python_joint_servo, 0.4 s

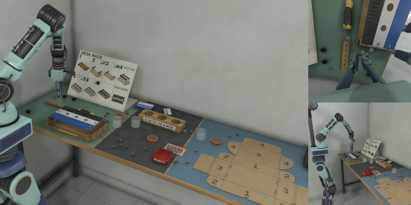R joints 26 41 43 109 -40 45 -75, 491 66 108, 0 0 -100, -90 -43 0, 9. Torso joints 426. Base. Camera -824 -1027 962, 83 33 -45, 41 -91 9
arm.servo_j([0.446, 0.722, 0.757, 1.910, -0.691, 0.790, -1.313])
arm.gripper.move(0.009)
torso.move(0.426)
base.move(0.000, 0.000, 0.000)

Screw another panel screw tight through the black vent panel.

arm.servo_j([0.566, 0.759, 0.877, 1.950, -0.803, 0.824, -1.710])
arm.gripper.move(0.005)
